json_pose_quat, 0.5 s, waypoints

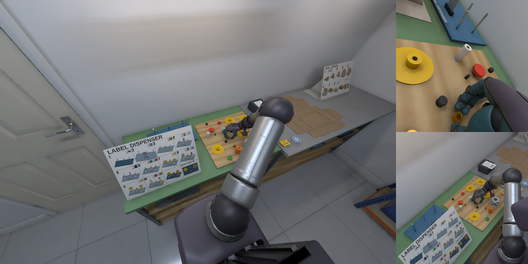R 495 -313 26, 0 0 -100, 74 68 0, 20, tips 15 30 124, 24 65 125, 6 64 125, -10 40 66, -22 39 59. Base. Camera 15 122 764, 62 -25 -75, -37 -93 0
{"arm": {"position": [0.495, -0.313, 0.026], "rotation": [0.001, 0.403, 0.915, 0.002], "gripper": 0.020, "thumb": [0.015, 0.030, 0.124], "index": [0.024, 0.065, 0.125], "middle": [0.006, 0.064, 0.125], "ring": [-0.010, 0.040, 0.066], "little": [-0.022, 0.039, 0.059]}, "base": [0.000, 0.000, 0.000]}

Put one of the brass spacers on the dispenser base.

{"arm": {"position": [0.496, -0.313, 0.026], "gripper": 0.010, "thumb": [0.015, 0.035, 0.124], "index": [0.024, 0.060, 0.125], "middle": [0.006, 0.060, 0.124], "ring": [-0.010, 0.040, 0.065], "little": [-0.021, 0.039, 0.059]}}
